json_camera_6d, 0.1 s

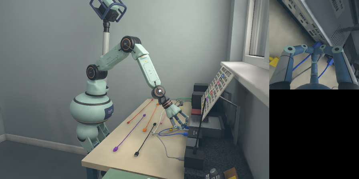R 288 218 1054, 59 80 -10, -5 -8 -100, 1, tips 0 -9 133, 5 3 130, -8 6 133. Base. Camera 487, -3 -98 -21
{"arm": {"position": [0.288, 0.218, 1.054], "rotation": [0.802, -0.597, 0.008, -0.053, -0.084, -0.995], "gripper": 0.001, "thumb": [0.000, -0.009, 0.133], "index": [0.005, 0.003, 0.130], "middle": [-0.008, 0.006, 0.133]}, "base": [0.000, 0.000, 0.000]}

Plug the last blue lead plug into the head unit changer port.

{"arm": {"position": [0.299, 0.219, 1.051], "rotation": [0.800, -0.599, 0.010, -0.052, -0.085, -0.995], "gripper": 0.000, "thumb": [0.000, -0.001, 0.128], "index": [-0.001, -0.001, 0.127], "middle": [0.001, -0.001, 0.126]}, "base": [0.000, 0.000, 0.000]}
